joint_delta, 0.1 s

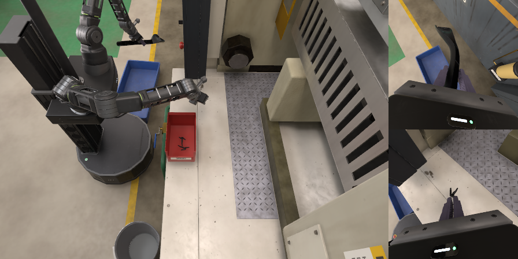R joints 33 55 53 77 135 -53 -39, 675 -116 919, 26 44 -86, 86 -50 1, 5. L joints 56 20 -10 135 8 -21 147, 246 571 749, 21 42 -88, 69 -70 -16, 32. Torso joints 541. Camera 627 -937 1937, 1 53 -85, 100 0 1

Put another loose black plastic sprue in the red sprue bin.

R537410488569524494557495 L500501500503500491500468
